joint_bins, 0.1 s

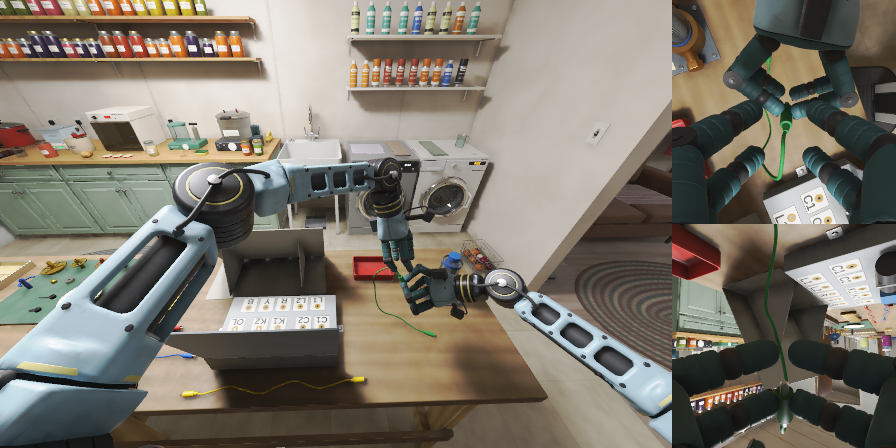R joints 60 41 -71 87 -66 43 33, 550 -23 193, 17 84 -52, -98 20 1, 4, tips 19 -10 109, 19 10 109, -19 11 109, -19 -11 109. L joints 107 10 -113 58 -45 73 -144, 559 -9 279, -10 -37 -92, -99 5 9, 28, tips 19 22 131, 19 -22 131, -19 -22 131, -19 22 131. Torso joints 816. Base. Camera 140 26 672, 77 25 -59, 30 -95 0

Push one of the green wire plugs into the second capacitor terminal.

127 127 129 127 129 129 126 10 128 128 128 128 128 128 128 128 128 128 128 128 128 128 128 127 128 128 128 63 128 128 128 128 128 128 128 128 128 128 128 128 128 128 128 128
